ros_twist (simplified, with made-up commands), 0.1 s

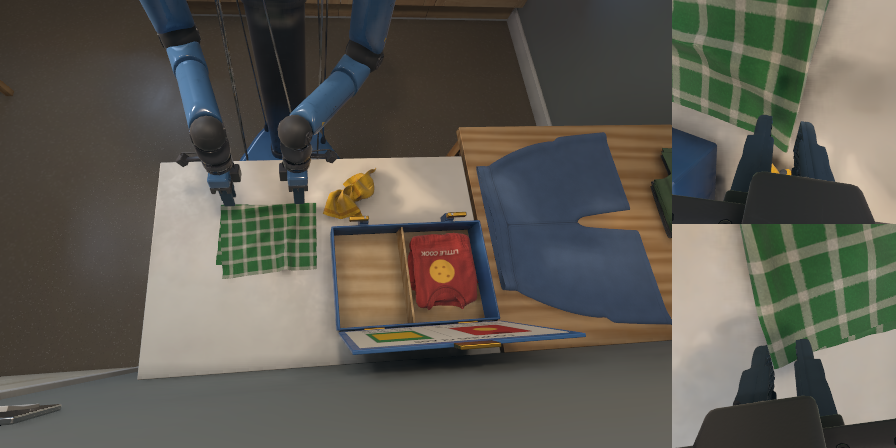R 378 -142 66, 29 1 -96, 96 0 29, 20. L 377 48 67, 28 0 -96, -96 -1 -28, 20. Base. Camera 751 64 947, -31 9 -95, 6 100 7

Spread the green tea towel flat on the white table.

right_twist: {linear: {x: 0.026, y: 0.001, z: 0.018}, angular: {x: 0.01, y: 0.19, z: 0.00}}
right_gripper: {position: 0.020}
left_twist: {linear: {x: 0.025, y: -0.001, z: 0.018}, angular: {x: -0.01, y: 0.20, z: 0.00}}
left_gripper: {position: 0.020}
cmd_vel: {linear: {x: 0.000, y: 0.000}, angular: {z: 0.00}}
